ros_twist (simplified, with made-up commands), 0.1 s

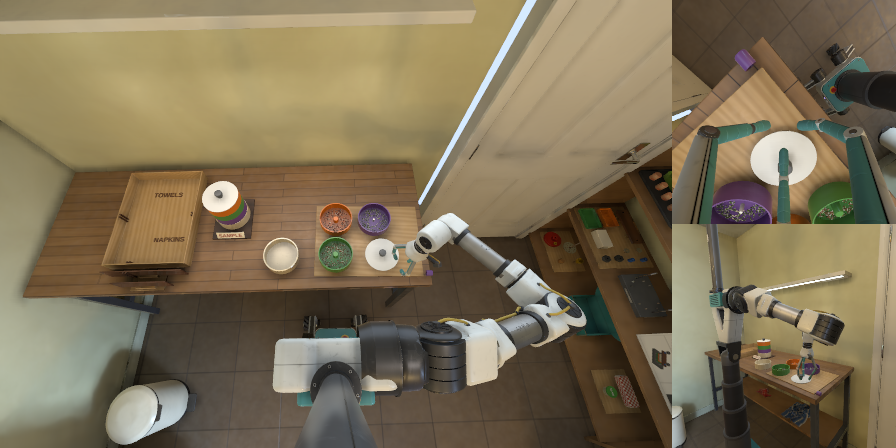R 353 -279 67, 0 12 -99, -32 94 11, 46, tips 0 -30 199, 25 15 199, -26 14 199. Base. Camera 34 -11 1166, 41 0 -91, -1 -100 -1

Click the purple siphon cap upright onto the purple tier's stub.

twist: {linear: {x: -0.046, y: -0.226, z: -0.012}, angular: {x: 0.10, y: 0.07, z: -0.56}}
gripper: {position: 0.047}
thumb: {thumb_x: 0.000, thumb_y: 0.000, thumb_z: 0.000}
index: {index_x: 0.000, index_y: 0.000, index_z: 0.000}
middle: {middle_x: 0.000, middle_y: 0.000, middle_z: 0.000}
cmd_vel: {linear: {x: 0.000, y: 0.000}, angular: {z: 0.00}}
